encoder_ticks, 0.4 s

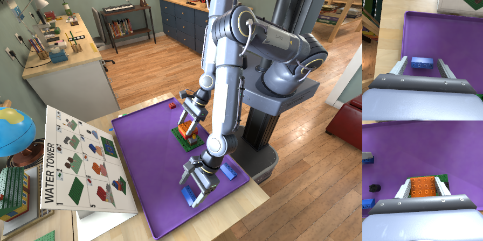R joints -50 66 -17 101 95 -21 121, 491 66 92, 54 -1 -84, 0 -100 1, 62. L joints -16 71 -52 90 108 29 81, 612 301 42, 52 -1 -85, -2 -100 0, 79. Torso joints 533. Base. Camera 726 533 625, -31 -66 -69, -87 48 -7
1474,2796,1853,3198,3134,1809,3423,62,1866,2854,1451,3077,3272,2375,2971,79,533,0,0,2048

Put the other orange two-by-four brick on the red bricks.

1474,2799,1852,3197,3133,1810,3425,51,1880,2878,1460,3066,3314,2376,2936,79,533,0,0,2048
